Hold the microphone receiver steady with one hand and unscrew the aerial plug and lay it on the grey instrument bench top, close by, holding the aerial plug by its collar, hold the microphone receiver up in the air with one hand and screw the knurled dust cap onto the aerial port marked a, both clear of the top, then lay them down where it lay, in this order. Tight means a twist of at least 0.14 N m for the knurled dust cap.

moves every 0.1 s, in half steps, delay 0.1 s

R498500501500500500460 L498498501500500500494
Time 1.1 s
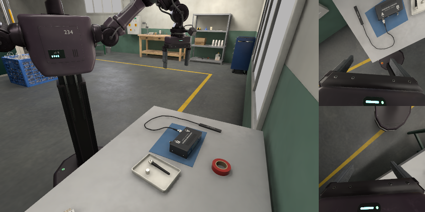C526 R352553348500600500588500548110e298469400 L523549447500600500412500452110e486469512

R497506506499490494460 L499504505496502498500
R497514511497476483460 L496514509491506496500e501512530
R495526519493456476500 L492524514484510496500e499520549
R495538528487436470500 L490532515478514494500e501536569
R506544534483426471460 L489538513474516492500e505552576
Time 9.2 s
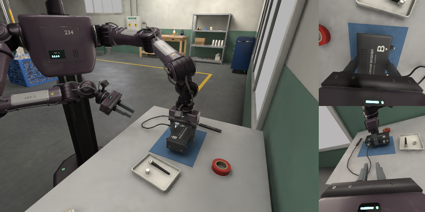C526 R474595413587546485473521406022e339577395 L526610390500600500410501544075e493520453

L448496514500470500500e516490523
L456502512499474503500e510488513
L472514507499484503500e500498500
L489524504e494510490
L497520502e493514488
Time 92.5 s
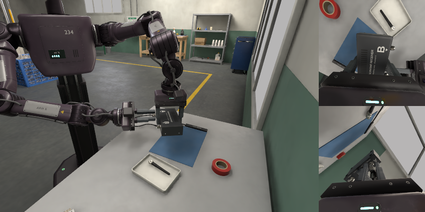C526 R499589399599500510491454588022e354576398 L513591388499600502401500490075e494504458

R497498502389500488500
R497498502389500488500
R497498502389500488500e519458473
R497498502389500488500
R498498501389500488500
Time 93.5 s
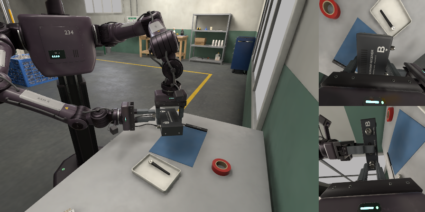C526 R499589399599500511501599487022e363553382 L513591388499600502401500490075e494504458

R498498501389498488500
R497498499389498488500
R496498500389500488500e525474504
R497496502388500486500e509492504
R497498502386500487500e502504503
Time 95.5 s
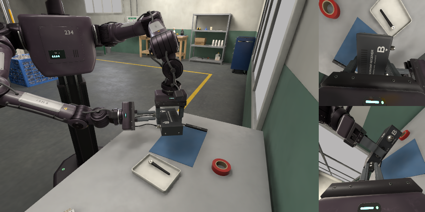C526 R499589399599500511505584446014e360558384 L513591389499600502400500490075e494504458

R498498504613500511500
R498498504614500513500
R496498505614500513500
R496498505613500511500
R498498504613500511500
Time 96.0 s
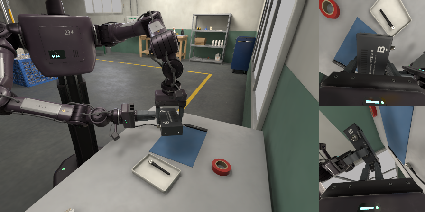C526 R499589399599500510495587549014e356570391 L512591389499600502400499490075e494504458

R498498504613500511500e501530537
R498498504613500511500
R497498502613500511500
R498498504613500511500
R498498504611500512500
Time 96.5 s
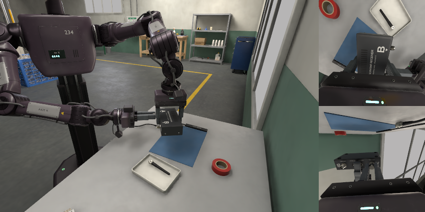C526 R499589399600500510490496599014e354579402 L512591389499600502400499490075e494504457

R498498504611500512500
R498498504613500511500
R498498504613500511500e521512544
R498498504611500512500
R498498504611500512500e519504528
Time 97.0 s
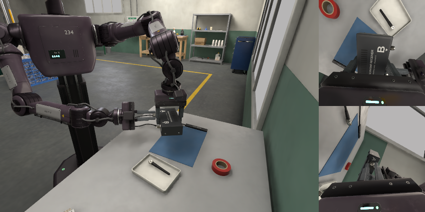C526 R499589399600501510497409542014e357585416 L512591389499600502400499490075e494504457

R498498504613500511500e511498507
R498498504613500511500e507496496
R498498504611500512500e506496494
R498498504608500511500e508496498
R498498504573500506500
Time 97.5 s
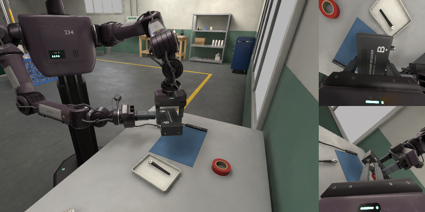C526 R499589399600501510507420440014e359586420 L512591389499600502400499490075e494504457

R498498504527498503500
hold
hold
R498498504498500501510
R498498504497500499508
hold
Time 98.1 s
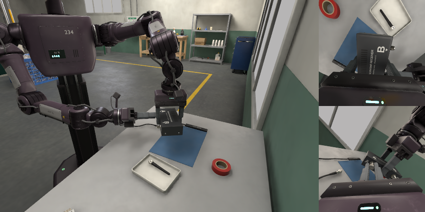C526 R499589399599501510509436423014e360586422 L512591389499600502401499490075e494504457

hold
R496498500496500500500
R497498499461500497500
R498498501416500491500e488488451
R496496500392500489500
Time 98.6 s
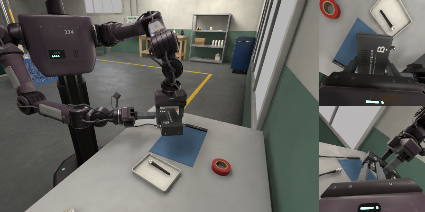C526 R499589399599501510508427432022e359586420 L513591388499600502401500490075e494504457

R495498499386500487500
R497496502388498486500
R497498502389500488500
R498498501387500489500e499470450
R497498502387500489500
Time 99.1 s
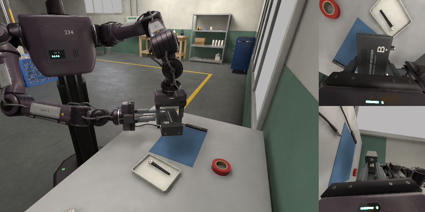C526 R499589399600500510497405531022e355581406 L513591388499600502401500490075e494504457

R496498500389500488500
R497498502389500488500e508464458
R498496501389500488500
R497498499387500489500
R497498502387500489500
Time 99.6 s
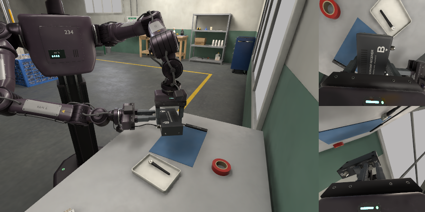C526 R499589399600500510490484598022e355572394 L512591388499600502401500490075e494504458

R497498502389500488500e520458470
R497498502389498488500
R497496502389498488500
R498496504388500486500
R497498502388500486500e529458483
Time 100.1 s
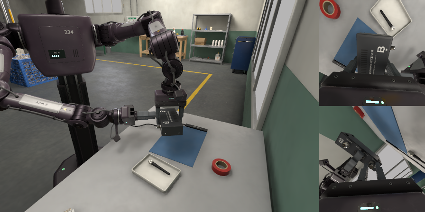C526 R499589399599500511493580559022e359561386 L513591388499600502401500490075e494504458

R497498502389500488500
R498498501389500488500
R498498501387500489500
R497498502386500487500e537456499
R497498502388500486500
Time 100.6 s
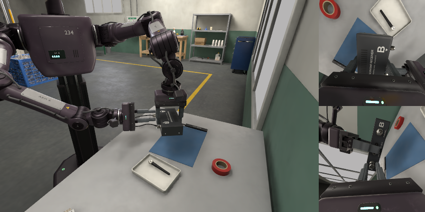C526 R499589399599501511504590456022e366549382 L513591388499600502401500490075e494504458

R498496501389498488500e525472504
R498498501389500488500e512488505
R497498502389500488500e506500503
R495498503387500489500e501504502
R496496500391500487478e499506503
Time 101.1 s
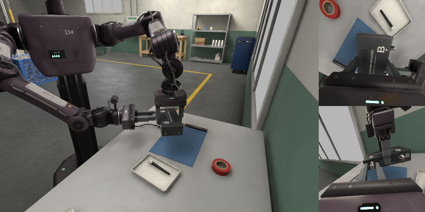C526 R499589399599501511511503401022e371542382 L513591388499600502401500490075e494504458

R498496501426498492500e502506503
R498498501471498498500
hold
hold
hold
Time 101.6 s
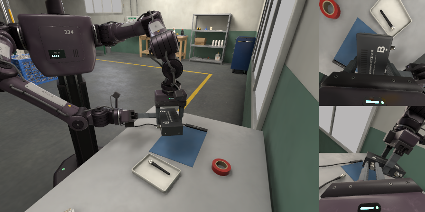C526 R500589399599501511510450414015e371542382 L513591389499600502401500490075e494504458

R496498505504500500500
R496498505539500503500
R496498505584500509500
R496498505608500511500
R496498505613500511500
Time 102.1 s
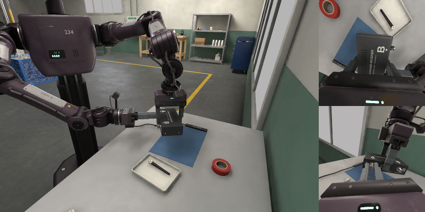C526 R500589399599501511511479403014e368546381 L513591389499600502401500490075e494504458

R496500505615500512500
R496498505615500512500e479544515
R496498505614500513500
R496498505614500513500
R496498505615500512500
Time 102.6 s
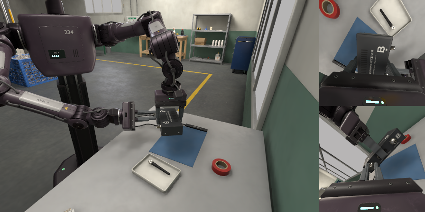C526 R500589399599501511507577437014e361558384 L512591389499600502400499490075e494504458

R496498505615500512500
R496498505614500513500e490538527
R496498505614500513500
R496496505614500513500
R497496506614500513500
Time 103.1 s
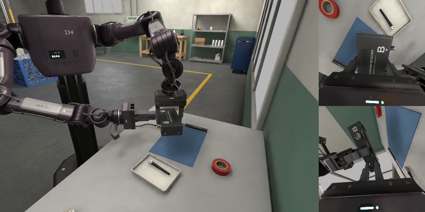C526 R500589399599500510496592539014e356570392 L512591389499600502400499490075e494504458

R497496506614500510500
R496498505614500510500
R498496504613500511500e507524540
R498496504613500511500
R498498504615500512500
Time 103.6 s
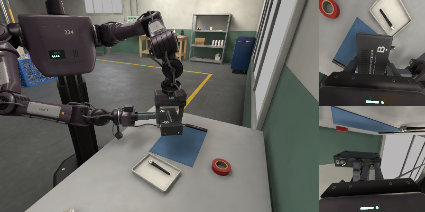C526 R500589399600500510491508599014e355579403 L512591389499600502400499490075e494504457

R498498504615500512500
R498496504613500511500
R498496504612500509500
R497498502613500511500e520508539
R497498502613500511500e515502517
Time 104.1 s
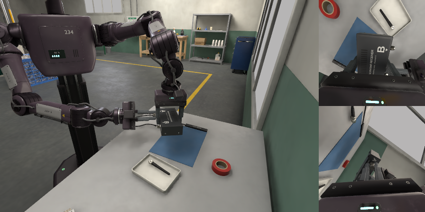C526 R500589399600501510496415552014e358585418 L512591389499600502400499490075e494504457

R497498502611500512500e508498502
R497498502611500512500e505496497
R497498502613500511500e504496495
R498498504610500510500e506498499
R498498504574500508500
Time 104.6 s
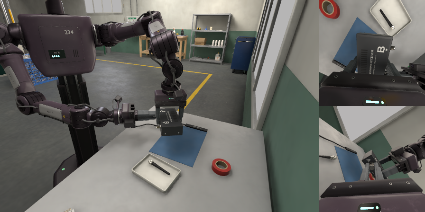C526 R500589399599501510506414449014e359586420 L512591389499600502401499490075e494504457

Re504496495
hold
hold
R495498503500498500510
R498498504500498500508
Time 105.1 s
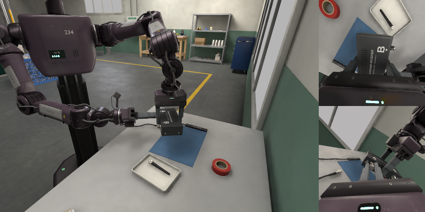C526 R500589399600501510508436424014e360586421 L512591389499600502400499490075e494504457

R498498504
hold
hold
hold
R496498500496500500500
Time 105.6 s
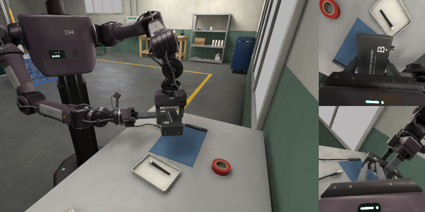C526 R500589400599501511509436423022e360586420 L513591388499600502401500490075e494504457

R497498499460500495500
R497498499413500490500
R496498500392500489500
R496496500389500488500e488480447
R496498500389500488500
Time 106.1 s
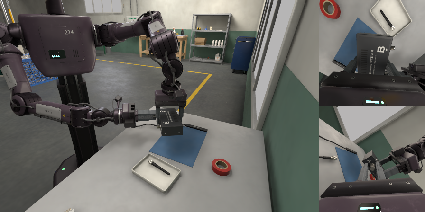C526 R500589400599501510504405468022e357584414 L513591388499600502401500490075e494504457

R497498502388500486500
R497498502386500487500e499472450
R498496501387500489500
R497496499389500488500
R497498502389500488500
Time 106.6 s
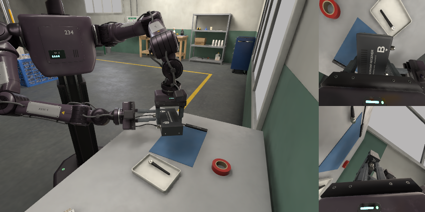C526 R500589399600500510494428569022e355578400 L513591389499600502401500490075e494505458

R497500502389500488500e510462462
R497498502389500488500
R496496500387500489500
R497498502387500489500
R498498501389500488500e524456474
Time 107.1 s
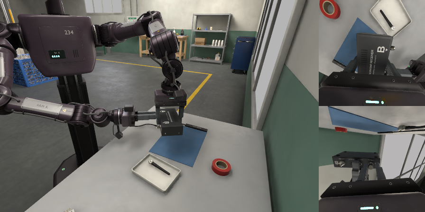C526 R500589399599500510490528596022e357568390 L513591388499600502401500490075e494504458

R498498501389500488500
R497496502388498486500
R498498504389498488500
R497498502387500489500e531454486
R497498502388500486500
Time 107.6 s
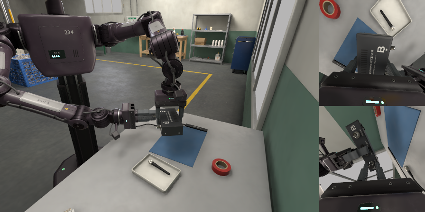C526 R500589400599500511498598520022e362556384 L513591388499600502401500490075e494504458

R498496501388500486500
R497498502389500488500e534456499
R497498502389500488500
R497498499389500488500e524474505
R498498501389500488500e509494504
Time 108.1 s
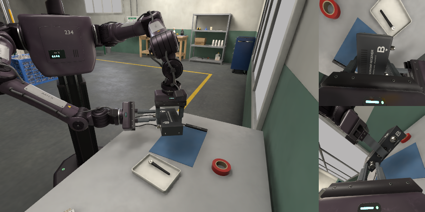C526 R500589400599500511508563423022e371543382 L513591388499600502401500490075e494504458

R497496502386500487500e501504502
R497496502386498487500e501506502
R497496502392498489478e501506502
R497498502428500491500e498510504
R497500502473500497500
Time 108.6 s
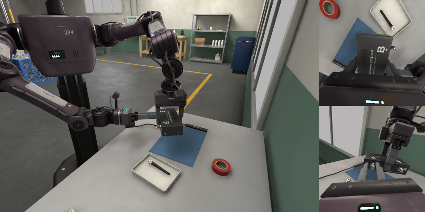C526 R500589399599501511510461408022e371542382 L512591388499600502401500490075e494504458

hold
hold
R496498505500500500500
R496498505503500501500
R496498505540500505500
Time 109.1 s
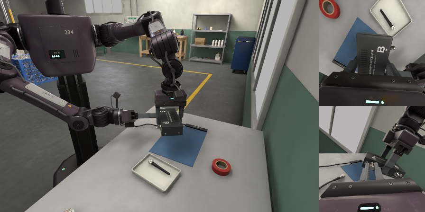C526 R500589399599501510509450414014e371543382 L512591389499600502401500490075e494504458

R496500505586500508500
R496500505608500511500
R496498505615500512500
R496498505615500512500
R496498505615500512500e479544515
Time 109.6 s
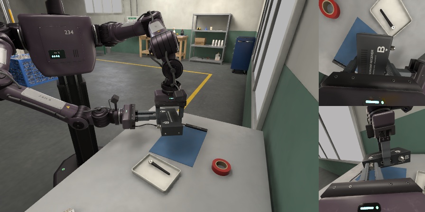C526 R500589399599501510510523403014e365552382 L513591389499600502400500490075e494504458

R496498505615500512500
R497498506615500512500
R497498506615500512500
R495498507615500512500
R496498505615500512500e491538528
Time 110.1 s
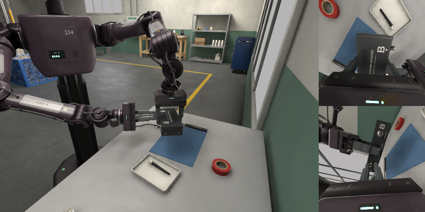C526 R500589399599501510502597476014e358564388 L512591389499600502400499490075e494504458

R497498506614500510500
R497496506615500512500
R497496506615498512500
R497496506614498510500
R496496505615500512500
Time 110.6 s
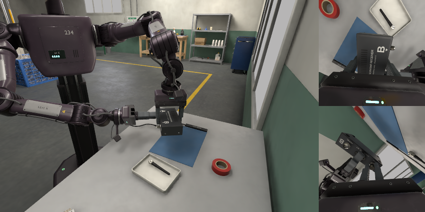C526 R500589399599500510492566575014e355575397 L512591389499600503400499490075e494504457

R496496505615500512500e506524543
R498498504615500512500
R498500504615500512500
R496500505615500512500
R498498504615500512500
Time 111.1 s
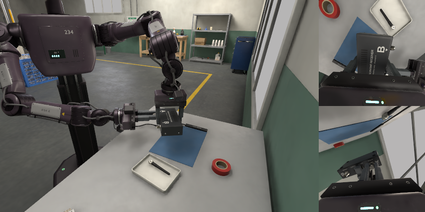C526 R500589399600500509492463593015e356583410 L512591389499600503400500490075e494504457

R498496504615500512500
R498496504614500510500e518506531
R498498504614500510500e511500507
R498498501614500510500e507496496
R497498499615500512500e506496494
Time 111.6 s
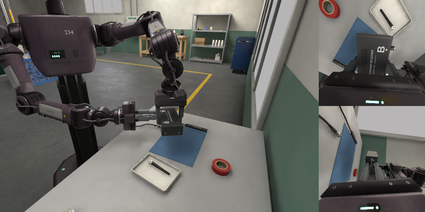C526 R500589400600501510500400509015e359586420 L513591389499600503401499490075e494504457

R496498500614500513500e508496498
R497498502611500512500e507496500
R497500502576500507500
R497500502529500502500
R497500502505500501500
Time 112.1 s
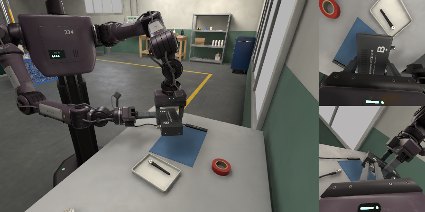C526 R500589400599501510509436423014e360586421 L512592389500600502401500490075e494504457

hold
R497500502500500500516
L496494500500500500500
hold
hold
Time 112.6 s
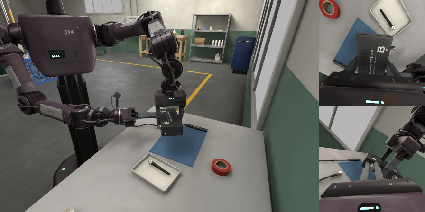C526 R500589399599501510508438422014e360586421 L513592389500600502400500490075e494504457

hold
hold
L498496504
R486496499
R468496497
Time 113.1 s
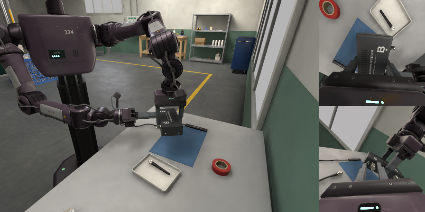C526 R500589400599501510509439422030e360586421 L512591388499600502401500490075e494504457

R454498497e465512495
R447496496500500500530
R435498496 L507504500500512500500
R427498494 L522518501500526500500
R449498495 L527526503502532499500
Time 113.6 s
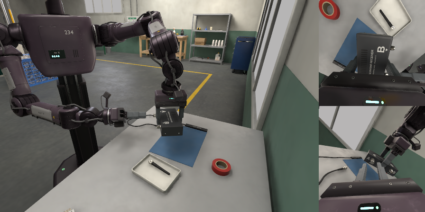C526 R487589398599501510509439422030e349590422 L513592388499600502400500494075e494505457

L528526500501532497500
L531526501499532498500
R499498503 L529526502500532500500
L526524501502532499500
L524524502502532499500
